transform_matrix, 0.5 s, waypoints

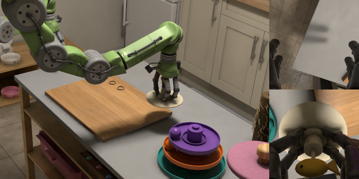R 564 -396 137, 1 0 -100, 39 92 0, 32, tips 20 -25 145, 18 23 146, -18 21 145, -18 -25 146. L 555 284 110, 0 0 -100, 20 -98 0, 126, tips 18 74 147, 18 -74 147, -18 -74 147, -18 74 147. Base. Camera -675 -1271 982, 67 56 -48, 66 -75 5
right matrix: -0.919 0.394 0.005 0.564 0.394 0.919 0.000 -0.396 -0.005 0.002 -1.000 0.137; gripper: 0.032; thumb: 0.020 -0.025 0.145; index: 0.018 0.023 0.146; middle: -0.018 0.021 0.145; ring: -0.018 -0.025 0.146
left matrix: 0.980 0.197 -0.003 0.555 0.197 -0.980 -0.001 0.284 -0.003 0.000 -1.000 0.110; gripper: 0.126; thumb: 0.018 0.074 0.147; index: 0.018 -0.074 0.147; middle: -0.018 -0.074 0.147; ring: -0.018 0.074 0.147
base: 0.000 0.000 0.000

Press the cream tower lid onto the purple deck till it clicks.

right matrix: -0.757 0.654 0.001 0.495 0.654 0.757 -0.001 -0.548 -0.001 0.000 -1.000 0.195; gripper: 0.017; thumb: 0.018 0.008 0.129; index: 0.018 -0.024 0.117; middle: -0.018 -0.023 0.118; ring: -0.018 0.023 0.117
left matrix: 0.980 0.197 -0.002 0.555 0.197 -0.980 -0.001 0.284 -0.003 0.000 -1.000 0.110
